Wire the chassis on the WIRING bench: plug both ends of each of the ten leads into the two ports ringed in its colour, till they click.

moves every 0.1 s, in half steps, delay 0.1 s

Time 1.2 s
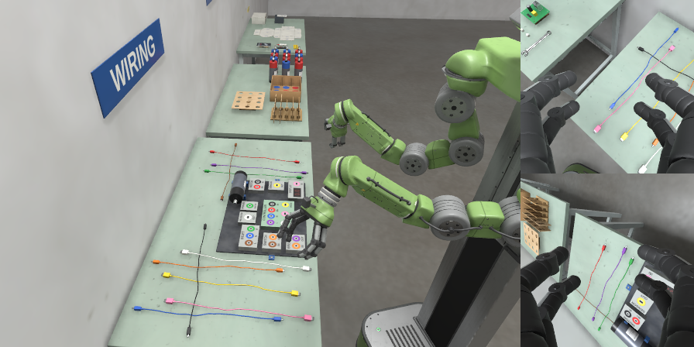C536 R581699598500575566522564427069t518453647i518538647m482538647r482462647e644684523 L525687420442570457442501581069t518547647i518462647m482462647r482538647e631670431

R450430538537492507500t500509500i500488500m500488500r500512500 L486428388484478542500t500492500i500512500m500512500r500488500
R449426531537490509500t500511500i500495500m500495500r500505500 L494428387485480540500t500489500i500506500m500506500r500494500
R447422525537488511500t500512500i500494500m500494500r500506500 L502424391485482540500t500488500i500506500m500506500r500494500
R444418518537488511500t500512500 L512422392483482539500t500488500
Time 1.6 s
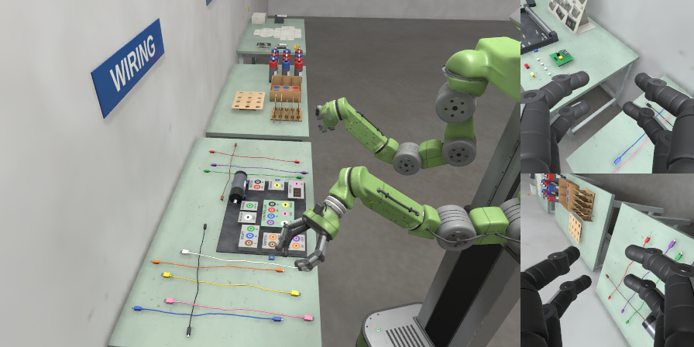C536 R570684607491555583522582448045t518466647i518527647m482527647r482473647e638684525 L521671396433546442431491572045t518534647i518473647m482473647r482526647e633674425

R443416512537488511500t500505499i500490498m500490498r500510498 L519420396483482539500t500495498i500510497m500510497r500490497
R440414505536486513500t500518493i500471488m500471488r500529488 L525420399483484539500t500482494i500529489m500529489r500472489
R438410497536484513500t500503499i500496499m500496499r500504499 L532418402481486537500t500497499i500503499m500503499r500497499
R437408488536482513500t500499502i500509503m500509503r500491503 L542414406479486537500t500488497i500511496m500511496r500490496
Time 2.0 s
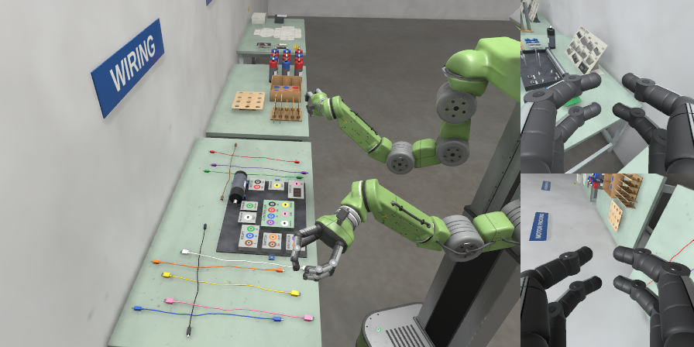C536 R556665609480530593519594473010t518482643i518508641m482508641r482492641e632684526 L525653374431518430427478565011t518518644i518492642m482492642r482509642e635677419

R437406480536480513500 L549414409477488536500t500506503i500484505m500485505r500515505
R436402472536480515500 L552412414475488536500m500488504
R434402461538478515500 L557414421475490534500
R433402453538476515500r500499500 L560416428474494532500
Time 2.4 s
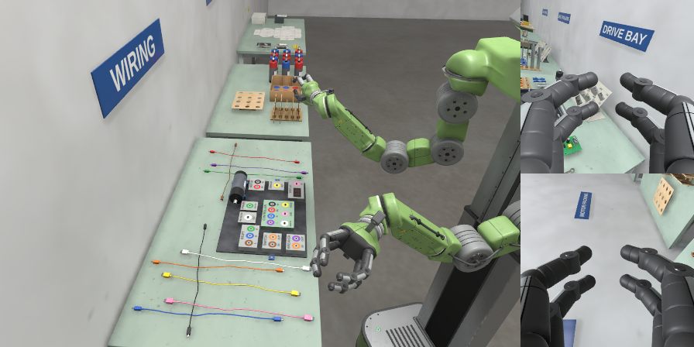C536 R541644605465503594511599501030t518477647i518522647m482522647r482478647e626683526 L535633355437489423429470563026t518522646i518480646m482480646r482520646e639681413

R436406439538472515500 L559418436473496527500
R440412426538470513500 L552424440471498523500
R447420415539468511500 L544434447470500519500
R450426407539468511500 L539442454471504515500
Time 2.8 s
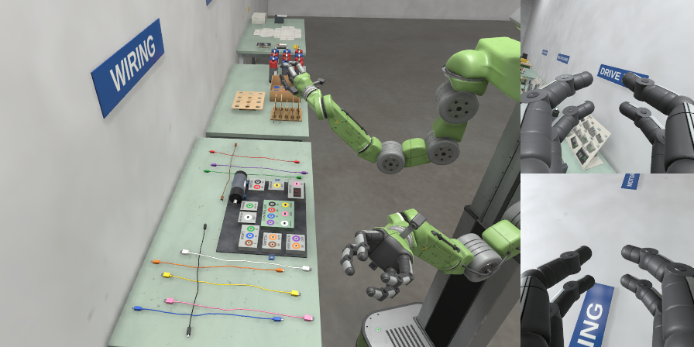C536 R526624591449474582499596529030t518477647i518523647m482523647r482477647e621682524 L546616342443462427433470568030t518523647i518477646m482478647r482522646e642683407

R455434400537466509500 L531450463472506511500
R459442393537464507500 L526456470472508507500
R462450387535464507500 L520466479475512504500
R466456384536464505500 L515476486478516498500
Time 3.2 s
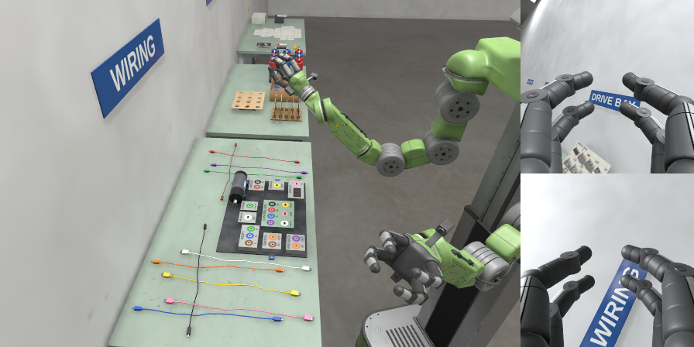C536 R515610568434452557483584551030t518477647i518523647m482523647r482477647e620683522 L551605335443445440439481576030t518523647i518477646m482478647r482522646e644684401

R471464383538462503500 L499484508479522494500
R475474383539460499500 L482492533479528490500
R478488386542460495500 L465506559481536484500
R484500389542462493500 L454518575484540479500
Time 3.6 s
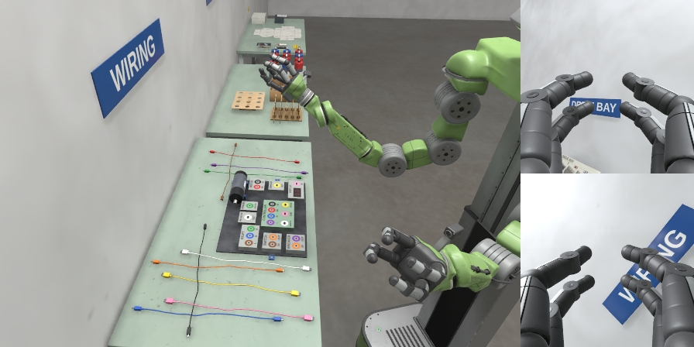C536 R508603542423441523467568566030t518477647i518523647m482523647r482477647e621682520 L549603338431440460453496588030t518523647i518477646m482478647r482523646e649679399

R487516392541462487500e514476499 L450536584487542471500e524434515
R487532392542462481500e504496501 L450552584490542466500e513456508
R485558392546460474500e498506502 L453570577495540460500e506476503
R488574400544464471500e497506504 L457584567498538457500e500490500
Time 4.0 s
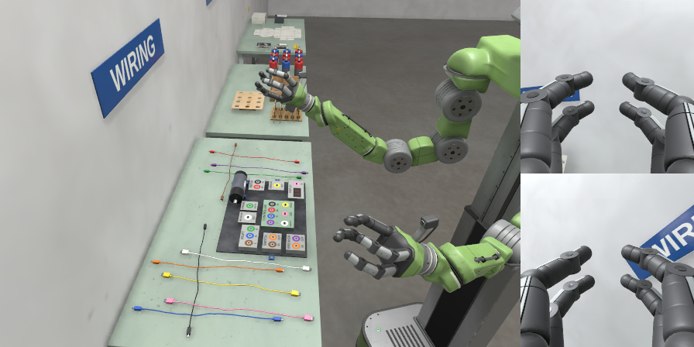C536 R504607517416448484454551573030t518477647i518523647m482523647r482477647e624677519 L538612356412455488481511598030t518523647i518477646m482478647r482523646e655666403

R496580414542468469500e496504501 L467592559500532453500e496500497
R501590427541472465500 L480596551503526450500e494508497
R509600443539474463500 L492600541506522446500e493514495
R514608458540478461500 L502604531506518444500e489516492
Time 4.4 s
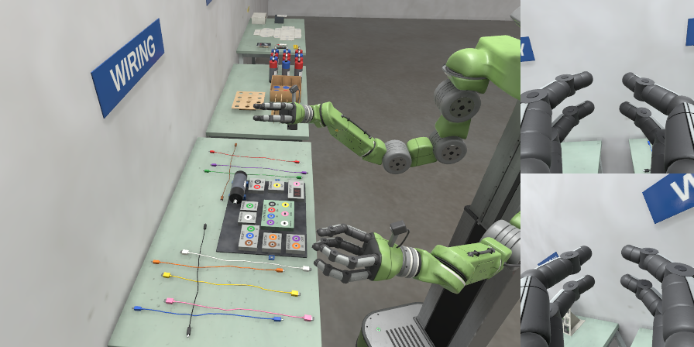C536 R503626498415477453448540576030t518477647i518523647m482523647r482477647e623678519 L531633369401488508507511599030t518523647i518477646m482478647r482523646e655666403

R519614473541482457500 L512608523506512444500e489516492
R521614486539488456500e498490502 L520608514506506444500e494504497
R527616499539492454500 L530606503507500442500e494500497
R532616514539494454500e500492500 L540604495507496442500e496496497
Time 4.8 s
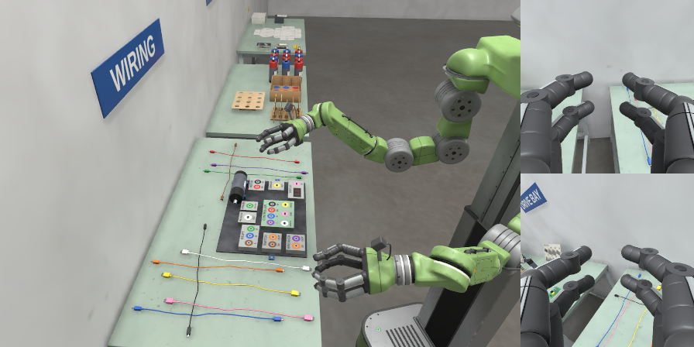C536 R506652492420518443451534580030t518477647i518523647m482523647r482477647e625676519 L534658373405527516516501599030t518523647i518477646m482478647r482523646e654669402

R537610529539498454500e496496501 L549596487506490444500e494498497
R541604542539502454500e494500501 L556592482504486444500e496494499
R547596553541506455500e492500501 L564584475502482445500e496496499
R551586564541508455500e492500499 L571576470500480447500e496496497
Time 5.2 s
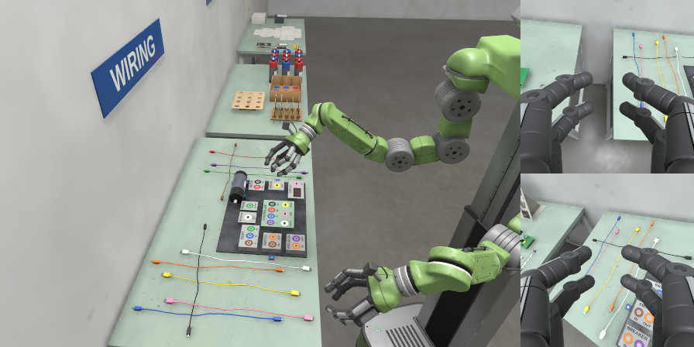C536 R515677500433558454461525589030t518477647i518523647m482523647r482477647e625676519 L544679370422562510507492599030t518523647i518477646m482478647r482523646e654669402

R556578573541510457500 L578568464498476447500e494500497
R558566580542514459500e496492499 L583558458495472448500e494498497
R554550573537514464500e496498497 L574544463493476458500e496494499
R542532557527510474500e492500499 L556528472496482469500e496492499
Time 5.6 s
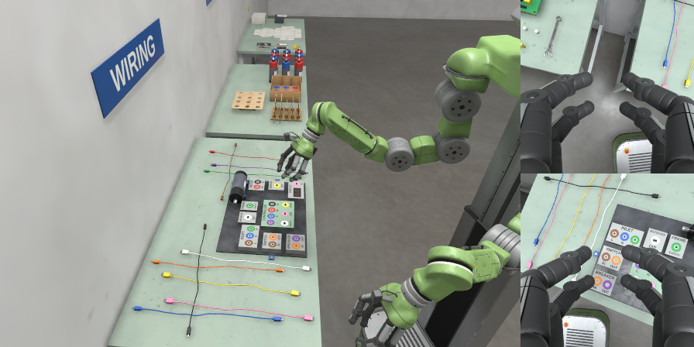C536 R527694516452586481474507596030t518477647i518523647m482523647r482477647e625676519 L562694361450586496486496599030t518523647i518477646m482478647r482523646e654669402

R526514533517506485500 L533512484495488481500
R512506514 L513504494
L504502501
Re515452497
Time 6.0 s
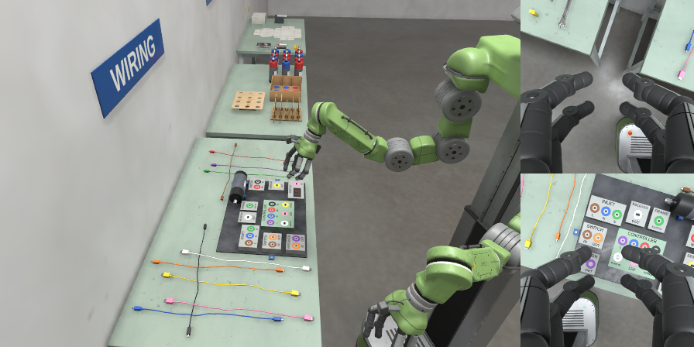C536 R531697523460591491478500598030t518477647i518523647m482523647r482477647e625676519 L568697358460591491478500598030t518523647i518477646m482478647r482523646e654668402

Re515452495
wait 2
R504496499 L504498501
hold
Re517452497 L504498501
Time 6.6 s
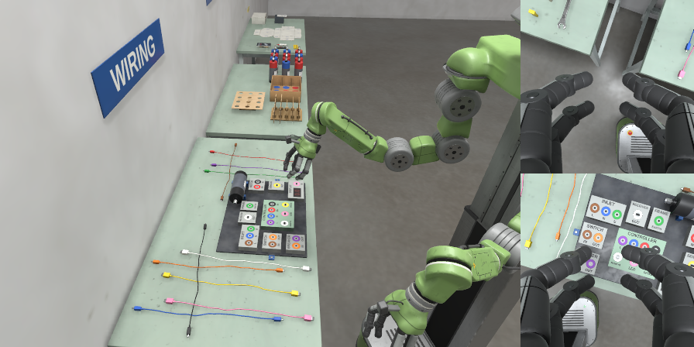C536 R531697523460591491478500598030t518477647i518523647m482523647r482477647e625676519 L568697358460591491479500598030t518523647i518477646m482478647r482523646e654668402

Re516452499
Re516452499
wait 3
B502496499
B506490496
B511482493
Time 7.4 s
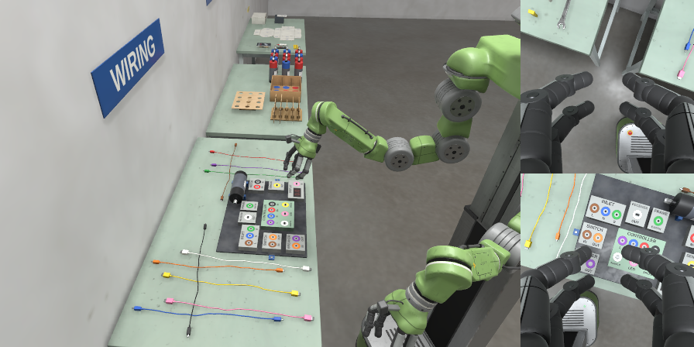C536 R531697523460591492479500598030t518477647i518523647m482523647r482477647e624676520 L568697358460591491479500598030t518523647i518477646m482478647r482523646e653668402

B515475490
L494498511 B519467487
B522461484
B525455482
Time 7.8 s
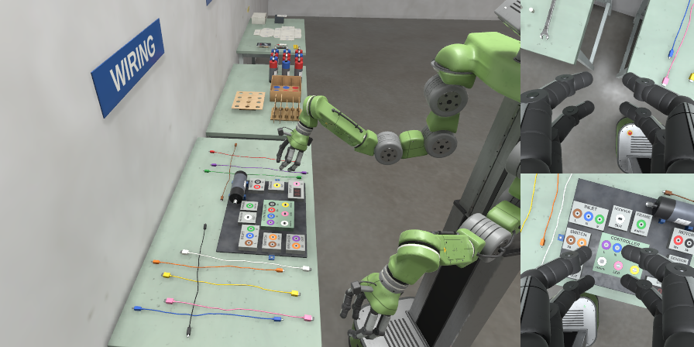C536 R524697538460591493482500598030t518477647i518523647m482523647r482477647e618676530 L554697373460591493482500598030t518523647i518477646m482478647r482523646e643668412

B528451480
B531446478
B532443477
B533440476
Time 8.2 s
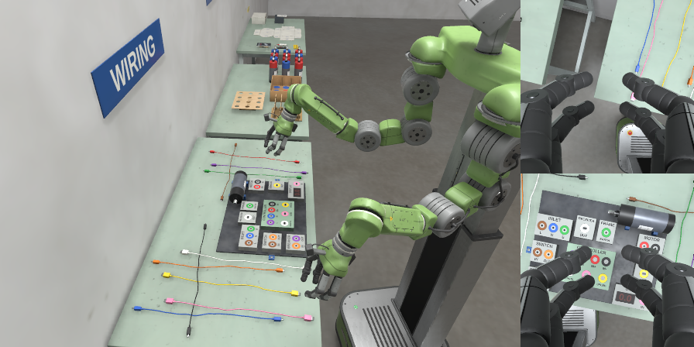C536 R512697567459591495488500599030t518477647i518523647m482523647r482477647e606676552 L532697400459591495488500599030t518523647i518477646m482478647r482523646e624668433

B534439476
B536438475
B536438475
B535439475
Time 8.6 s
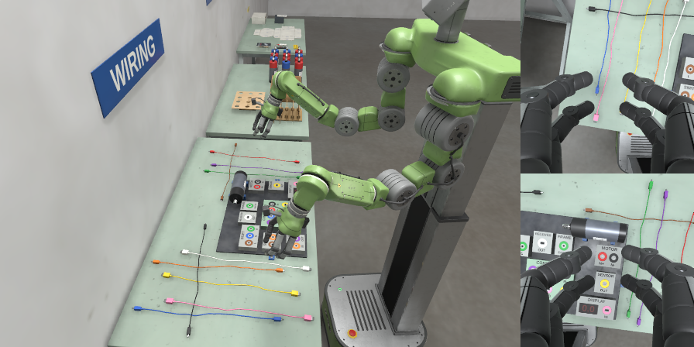C536 R499697603459591498495500600030t518477647i518523647m482523647r482477647e592676581 L507697435459591498495500600030t518523647i518477646m482478647r482523646e602668460

B533441477
B531444478
R507496497500500500500 B529448479
B527453480
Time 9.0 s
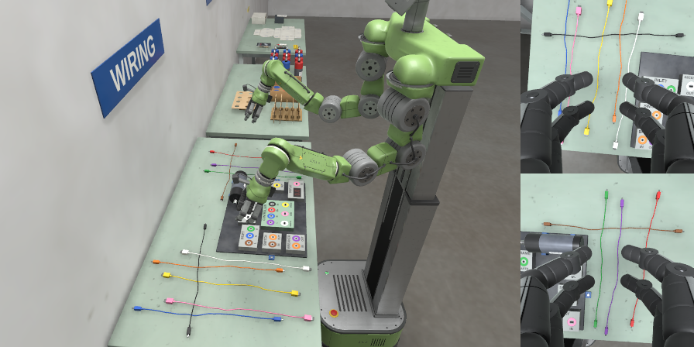C536 R490697638459591501502500600030t518477647i518523647m482523647r482477647e581676609 L486697470459591501502500600030t518523647i518477646m482478647r482523646e583668489

B524458483
B521464486
B517471488
B513478491
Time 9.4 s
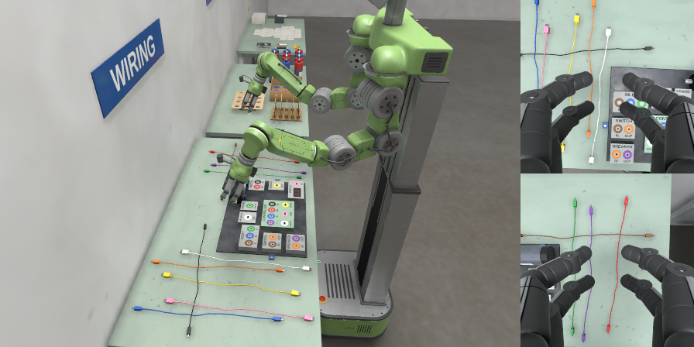C536 R485698663459591502507500600030t518477647i518523647m482523647r482477647e574675631 L473697495459591502507501600030t518523647i518477646m482478647r482523646e570668510

B509484494
B505492497
hold
hold
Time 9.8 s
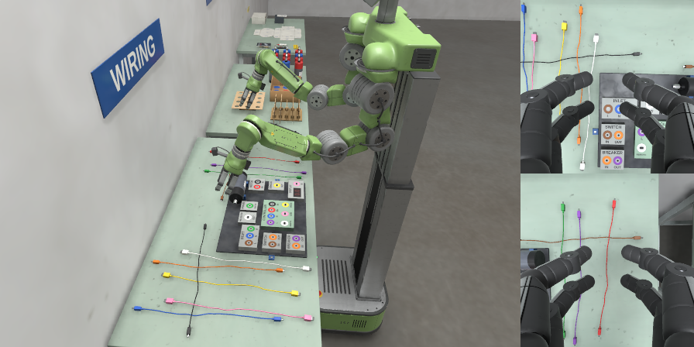C536 R484697671459591503508500600030t518477647i518523647m482523647r482477647e572675639 L469697503459591503509501600030t518523647i518477646m482478647r482523646e565668518

hold
hold
hold
hold
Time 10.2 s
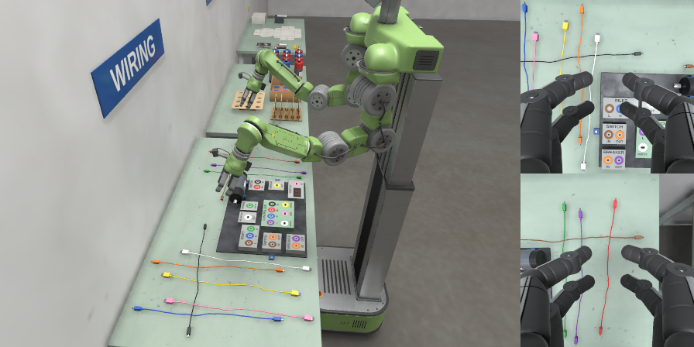C536 R484697669459591504508500600030t518477647i518523647m482523647r482477647e572675639 L470697501459591503509500600030t518523647i518477646m482478647r482523646e565668518

hold
hold
hold
hold
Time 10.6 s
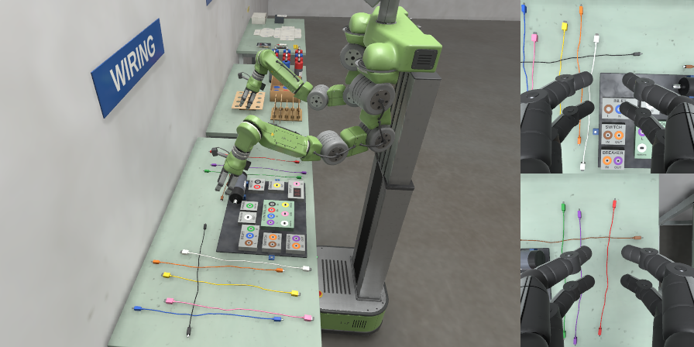C536 R484697670459591503508500600030t518477647i518523647m482523647r482477647e572675639 L469697502459591503509500600030t518523647i518477646m482478647r482523646e565668518

B504503500
B514509500
B526517500
B536524500
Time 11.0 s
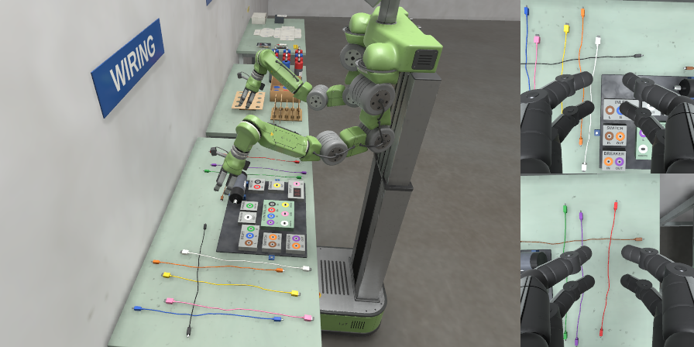C536 R482697669459591503509500600030t518477647i518523647m482523647r482477647e569675638 L467696501459591503509501600030t518523647i518477646m482478647r482523646e562668517

B542529500
B543529500
B537525500
B526517500
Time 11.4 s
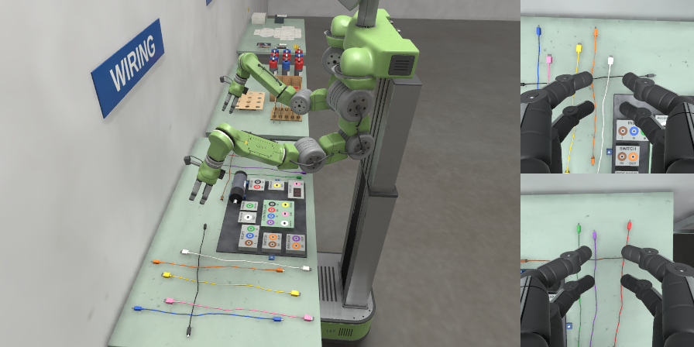C536 R460698657460591504508500600030t518477647i518523647m482523647r482477647e552675628 L446698489460591504509500600030t518523647i518477646m482478647r482523646e544668507

B512508500
hold
hold
hold
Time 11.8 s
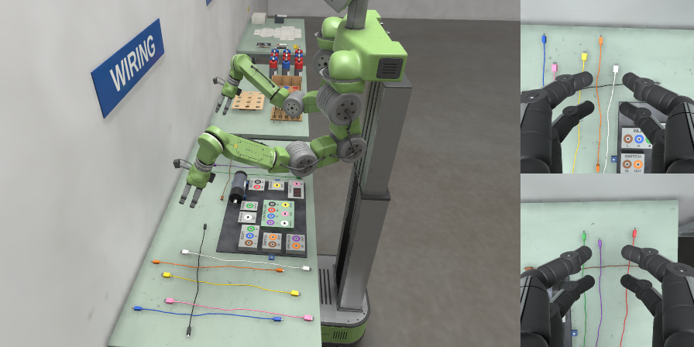C536 R457697655459591504509500600030t518477647i518523647m482523647r482477647e545676624 L442697487459591503509500600030t518523647i518477646m482478647r482523646e538668503

hold
hold
hold
hold
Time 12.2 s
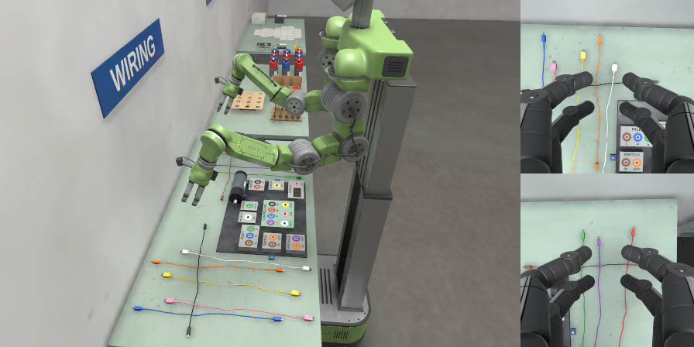C536 R457697655459591503508500600030t518477647i518523647m482523647r482477647e544675624 L442697487459591503509500600030t518523647i518477646m482478647r482523646e537668504

hold
hold
L486496477501502508500
L456506449501504518500
